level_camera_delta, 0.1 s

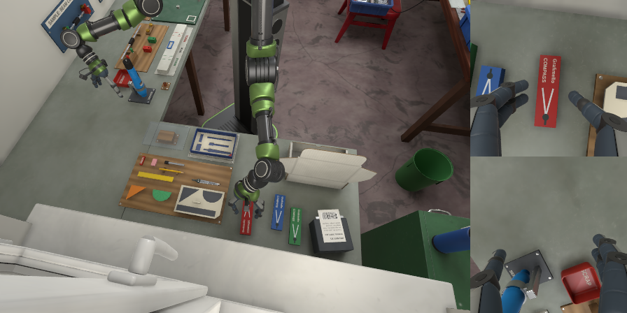R -621 867 819, -4 99 -12, -86 3 50, 126, tips 0 -75 146, 12 74 147, -12 74 147. L 20 916 241, 0 93 -38, -99 5 12, 60, tips 0 39 146, 12 -38 146, -12 -38 146. Base. Camera 974, -2 89 46, 100 3 0

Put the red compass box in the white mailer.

R500500500 L500501500500499499500t500500500i500500500m500500500
